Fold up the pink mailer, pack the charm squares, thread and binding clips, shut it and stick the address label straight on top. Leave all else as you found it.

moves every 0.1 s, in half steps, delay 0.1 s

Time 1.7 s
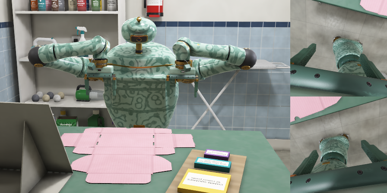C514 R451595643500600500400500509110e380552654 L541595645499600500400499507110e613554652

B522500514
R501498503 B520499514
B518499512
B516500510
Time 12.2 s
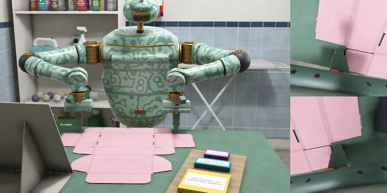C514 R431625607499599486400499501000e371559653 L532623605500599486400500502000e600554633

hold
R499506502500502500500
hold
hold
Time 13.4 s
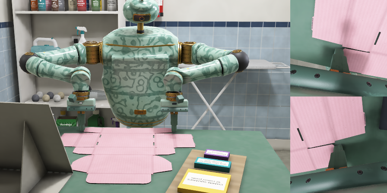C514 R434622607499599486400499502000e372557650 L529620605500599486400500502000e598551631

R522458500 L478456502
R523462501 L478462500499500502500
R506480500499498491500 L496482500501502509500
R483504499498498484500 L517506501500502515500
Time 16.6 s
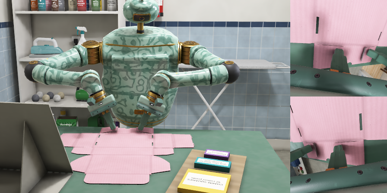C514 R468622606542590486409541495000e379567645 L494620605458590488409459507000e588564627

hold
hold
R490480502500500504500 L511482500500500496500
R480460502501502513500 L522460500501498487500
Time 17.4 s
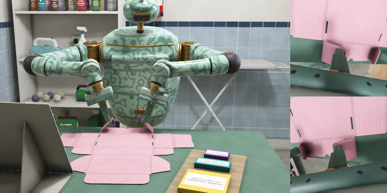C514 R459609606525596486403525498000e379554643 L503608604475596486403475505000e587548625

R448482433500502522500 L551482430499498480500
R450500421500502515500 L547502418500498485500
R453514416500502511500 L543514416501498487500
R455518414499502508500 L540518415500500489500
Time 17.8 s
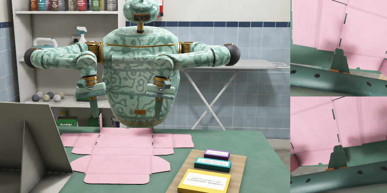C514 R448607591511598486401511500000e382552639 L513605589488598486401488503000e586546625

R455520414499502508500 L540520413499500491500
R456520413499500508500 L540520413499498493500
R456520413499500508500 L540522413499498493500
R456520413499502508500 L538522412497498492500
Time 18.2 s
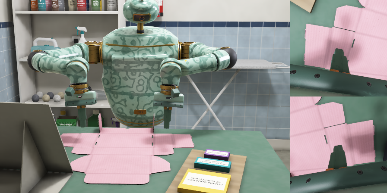C514 R439611573505599487400506500000e389555634 L522609571494599487400494502000e581551623

R453520414497502507500 L538522412498500490500
R457520420497502507500 L536518418497500492500
R473514450 L523512449498500495500
R491504481497500503500
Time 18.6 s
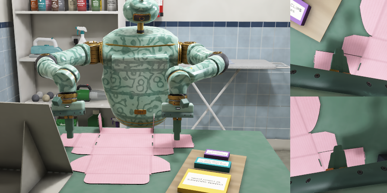C514 R430616556501599487400501502000e399558628 L530614553499599487400499502000e572555620

hold
hold
hold
hold
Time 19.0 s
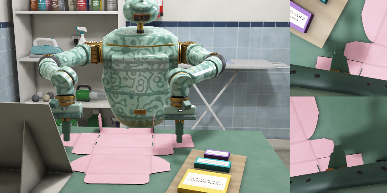C514 R430616555500599486400500501000e399558629 L530614553500599486400500502000e572555620

R497520501 L498520499500498500500
R495540502 L496540500
R497542501 L496542500500498500500
R499528502 L497528501
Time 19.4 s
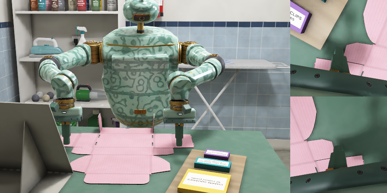C514 R429621555500599486400500501000e399561629 L529619552500599486400500501000e570558620

R501516503 L499516502
R499512502 L499512502
R500510500 L499510502
R500508500 L502510501
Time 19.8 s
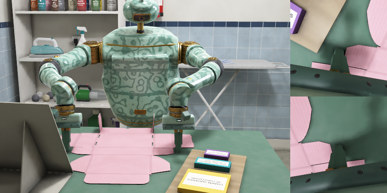C514 R429625555500599486400500501000e399563629 L529623552500599486400500500000e570560620

R500506500 L499512502
hold
hold
R508504501 L493506501
R514502502e504494495 L487502501500498500500
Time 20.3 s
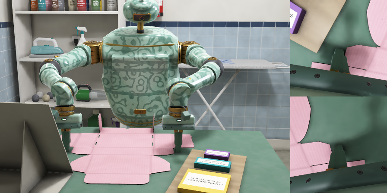C514 R429625555500599485400500501000e399563629 L529623552500599485400500500000e569560620

R519502501 L482502501
R517500501 L485498500
R513488501 L489488500
R509474499 L494472500
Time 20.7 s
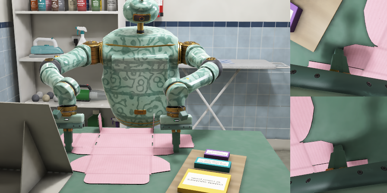C514 R431625555499599486400499501000e400562628 L527623552501599486400501499000e568559619

R513460501 L488460502
R516456502501498498500 L482456501
R523456501 L476456501
R526462500 L476460501
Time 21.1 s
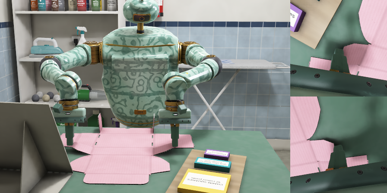C514 R433617555499599486400499501000e401557627 L525615552501599485400501499000e567555619

R508480501499500491500 L493482501501502509500
R487504501498498484500 L514506502500502515500
R474530500499498482500 L526532500501502518500
R476546501498498484500 L523546501499502517500
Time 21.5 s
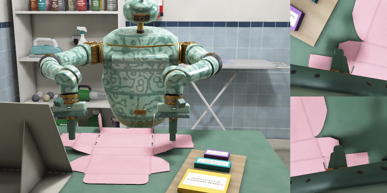C514 R433615555506599486400506500000e398559629 L525613552494599486400494500000e571557620

R482546501499498487500 L514546502501502513500
R493532501498498488500 L506532502499502513500
R504512500499498482500 L497512501499502517500
R513494499499496476500 L488496502501502524500
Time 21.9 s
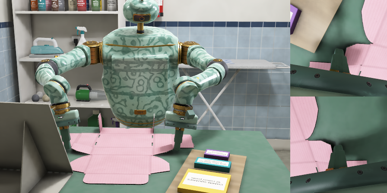C514 R431624555516598486401516498000e396565631 L528621552483598486401483502000e576563622

R520478499499496476500 L480480501500502526500e517500505
R526466500498498478500 L473470502499504523500
R540456502500498485500 L460458503500504515500
R554456501 L445456503
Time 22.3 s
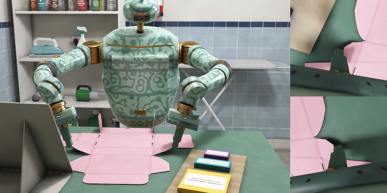C514 R434619555532594486405532497000e395564632 L524616552467593486406467504000e578562622

R563464500 L435464501
R560472501 L439472501500500500500
R540482502 L461482501
hold
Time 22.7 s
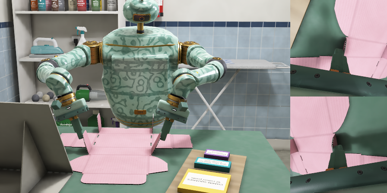C514 R447612555534593486406533496000e399562629 L512610552466593487406466505000e571559620

L497498501
hold
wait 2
L501498503
R501498503
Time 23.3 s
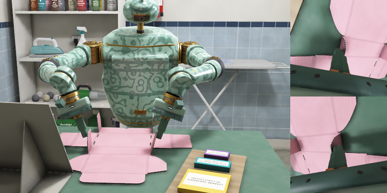C514 R447612555534593486406533496000e399562629 L511609552466593487406466504000e571559620

hold
hold
hold
R517500501500502500500e506494496 L464502503500502500500
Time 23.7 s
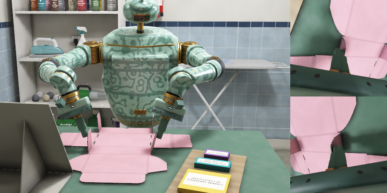C514 R447612555534593486406533496000e399562629 L511609552466593487406466504000e571559620

R535504499500504500500e515496491 L429506503500506500500
R548516498500504496500e522506489 L420516504500506504500
R553526498499502491500 L436526504499502508500
R551532497499498491500 L451532504498500510500
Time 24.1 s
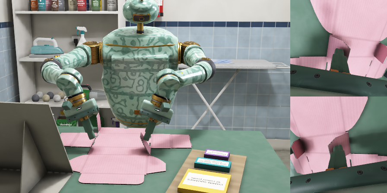C514 R456615555536592486407536498000e403563627 L497613552463592488407464507000e559561619

R541534500499498491500 L462534504501500509500
R529530499499500491500 L471530503501502509500
R517522501498500495500 L480522502
R511510500 L490510502
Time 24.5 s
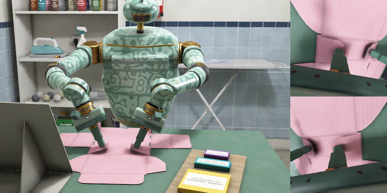C514 R463621554541590486409541498000e406567626 L491619553458590488409459508000e555565619

hold
R499500502501500498500
hold
hold
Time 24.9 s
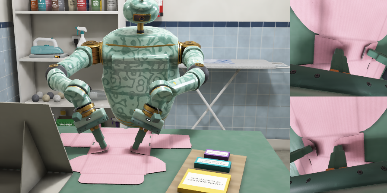C514 R464622554542590486409542497000e407568626 L490619553458590488409459508000e555566619

hold
R491480501500500506500 L511482500500500496500
R480458502501502513500 L522462500499498487500
R464438504501504524500 L538440498498496478500
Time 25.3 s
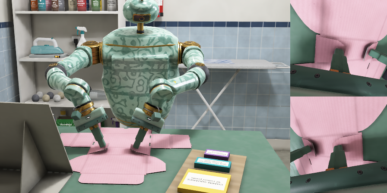C514 R461618554537592486407538498000e406565626 L492616553462592488408462508000e556563619

R454432511502504531500 L547432502498496469500
R454440539502504531500 L538444518499496471500
R464452572502504527500 L523462540500496478510e529456499
R477470592502502520500 L511476552501498483509
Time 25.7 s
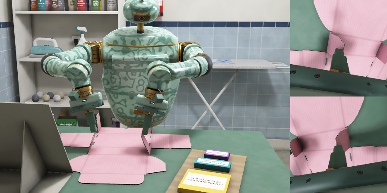C514 R452606562517597485402518501000e399554628 L500605556480597486402480505009e560553618

R490482602503500514500 L503482555502498484518
R500492606502500510500 L491494553505498483500
R501496608503502508500 L484506550507498483530
R503498609503502508500e464474530 L478512547508500486500
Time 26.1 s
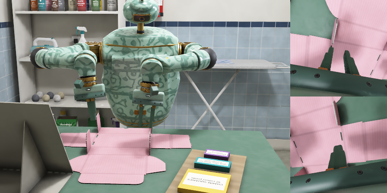C514 R451603583509598484400509502000e387549635 L499604567492599488400492503047e560548618

R503498609503500508500 L476516547508500486519
R504498610504500506500 L474522543507500488500
R503500609504500506500 L471528540508500492519
R503498607503500508500 L471532538509500495500
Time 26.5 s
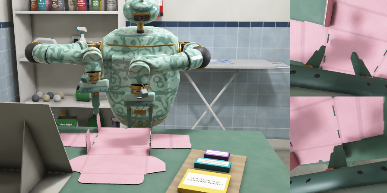C514 R451603605504599484400504503000e381545641 L493609576500600494400500503085e554548618

R504504606503500508500 L473534534508500497514
R504526590504502506500 L474534531506500496500
R502552568 L476536527505500498500
R501576539504500502500 L484534517
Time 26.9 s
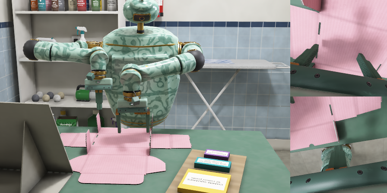C514 R451608623500599485400500504000e380544642 L487616582503600499400503503099e548552618

R502580516 L494528508
R502552505 L499516502500500500500
R501518503
hold
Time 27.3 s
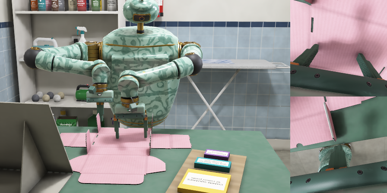C514 R451619625499599486400500503000e381551641 L486620583503600500400503503099e547554618

hold
R497498497 L502504501
R495498491 L499510502
R496496488 L499512502
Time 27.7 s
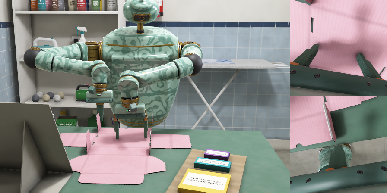C514 R451619624499599486400500503000e380552641 L486621583503600500400503503099e547555618

R499494487 L499512502
R501486483 L502512501
R500480478500498500500 L502516501501500498503
R501470472 L502518501
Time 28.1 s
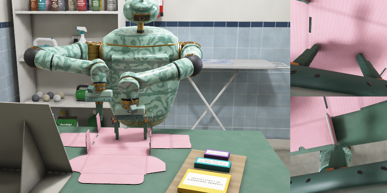C514 R451617621499599486400500503000e380550641 L486622583502600499400502503100e548556619

R499462467
R497462455497500501500
R497468445
R500478437
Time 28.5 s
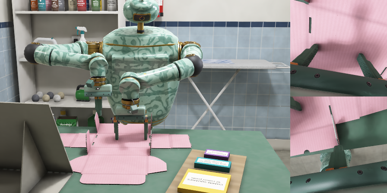C514 R451609614499599486400500502000e382546640 L486622583500600499400500502101e548556618

R499488435
R497500434
R496510436
R497518440
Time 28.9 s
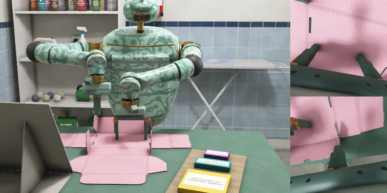C514 R451606601499599486400499503000e385545638 L486622583500600499400500502101e548556618

R497516445498500499500
R494486446496500498500
R491456438492500499500
R491456416487500501500
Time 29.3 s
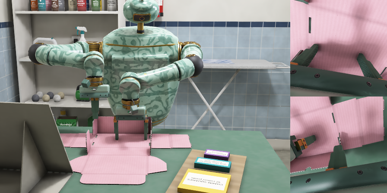C514 R450603589500599484400500503000e388545635 L486622583500600499400500502101e548556618

R493474396482500501500
R493494385480500501500
R493504380478500500500
R494508378478500502500
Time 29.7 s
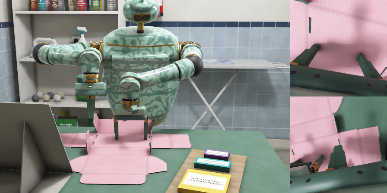C514 R449600566499596472400500503000e395547630 L486622583500600499400500502101e548556618

R495512381478500502500
R496530399480500501500
R496554420485502500500
R497574445
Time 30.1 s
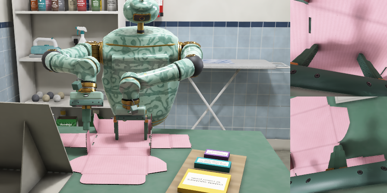C514 R448607545499592461400500503000e406554625 L486622583500600499400500502101e548556618

R497580464
R499554482
hold
hold
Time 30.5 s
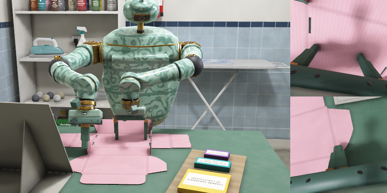C514 R448617541498591460400500503000e411561624 L486622583500600499400500502101e548556618

R500502500
hold
hold
R499504497
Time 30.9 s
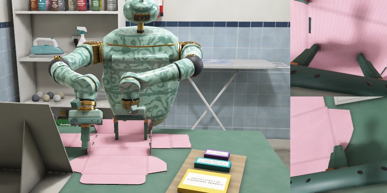C514 R448617541498591459400500503000e410561624 L486622583500600499400500502101e548556618

hold
hold
hold
R500500504500498500500
R502496512500496500500
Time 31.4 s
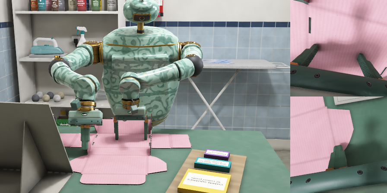C514 R448618540498591459400500503000e410561624 L486622583500600499400500502101e548556618

R501488518
R500480522
R502470527
R501466533
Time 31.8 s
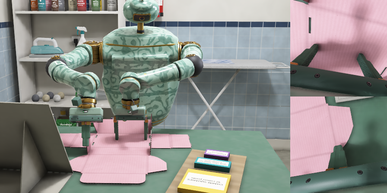C514 R449615544499591459400499501000e405559626 L486622583500600499400500502101e548556618

R502466542498500499500
R502470548
R503478555497500501500
R503492560
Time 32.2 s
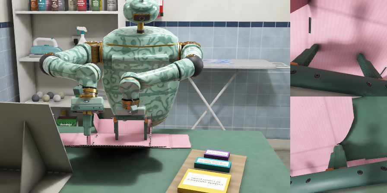C514 R449607553499590456400500502000e397555629 L486622583500600500400500503101e548556618

R502506557500500500500e466490519
R503516551
R502524542
R501526533
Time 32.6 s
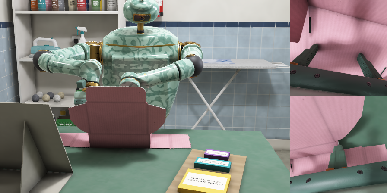C514 R449606564499589454400500502000e391553633 L486622583500600499400500503101e548556618

R500528526
R499526519 L503510503499500493487
R498522510 L505480509491498496500
L511442515480498496488
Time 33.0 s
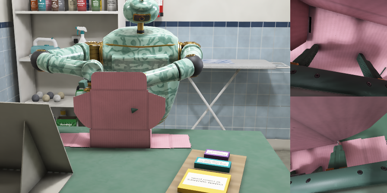C514 R450608569499589454400500502000e389553634 L486622584501600498400501502089e550555618

L511412520474498500500
L512410522473500502486
L522424526471500501500
L535440530469498502487
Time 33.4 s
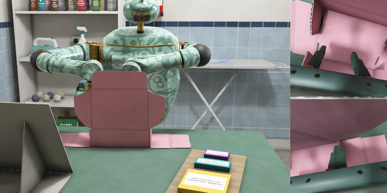C514 R450608569499589454400500502000e389553634 L489605588500598479400500501063e559540619

L547458532467498501500
L555474534467500501489
L555492529468500500500
L550508521468500500500
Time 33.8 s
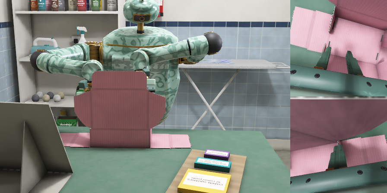C514 R450608569499589454400500502000e389553634 L499598596499590456400499500039e571532622

L533536503472500499500
L518560483478500500500
L504574474483500499500
L501572472485500500497
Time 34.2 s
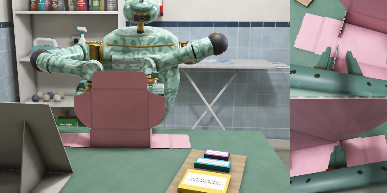C514 R450608569499589455400500502000e389553634 L505607595500580440400500500039e572539621

L499546482
hold
hold
hold
